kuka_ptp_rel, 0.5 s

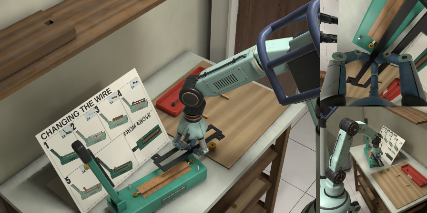R joints -21 8 110 -5 50 33, 392 149 101, 1 1 -100, 99 -15 1, 13, tips 0 -18 132, 9 9 130, -10 9 130. Torso joints 151. Base. Camera -242 953 1214, 51 -54 -67, -75 -66 -4

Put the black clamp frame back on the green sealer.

PTP_REL {A1 -12.11, A2 7.25, A3 -8.80, A4 -2.72, A5 2.58, A6 16.45}
GRIP(0.2)
